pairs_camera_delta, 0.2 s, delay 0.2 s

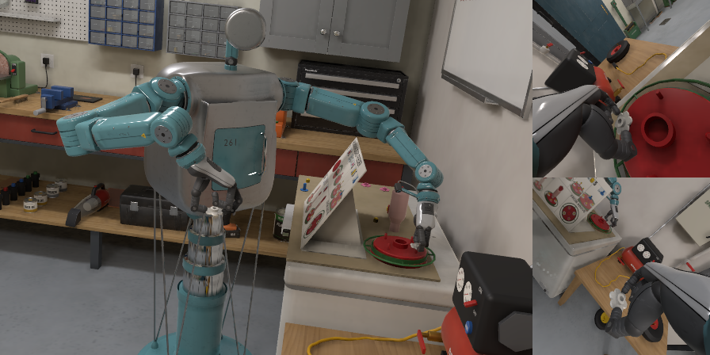R -113 84 1236, -11 95 29, 99 7 14, 19, tips 17 22 106, 17 69 108, 7 43 68. L 437 206 1618, -11 95 30, 10 -29 95, 21, tips 16 -21 107, 17 -72 108, 6 -44 68. Base. Camera 682, 10 -95 -29

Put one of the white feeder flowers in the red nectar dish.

R: position x=+0 y=+0 z=+0 grip=-2 thumb thumb_x=+0 thumb_y=+1 thumb_z=-1 index index_x=+1 index_y=-2 index_z=-1 middle middle_x=+0 middle_y=+0 middle_z=+0 | L: position x=-1 y=+12 z=+4 rotation rx=+0.2 ry=+0.1 rz=-0.4 grip=-3 thumb thumb_x=+0 thumb_y=-2 thumb_z=-1 index index_x=+0 index_y=+3 index_z=-1 middle middle_x=+0 middle_y=+0 middle_z=+0 | base forward=+0 left=+0 turn_left=+0.0
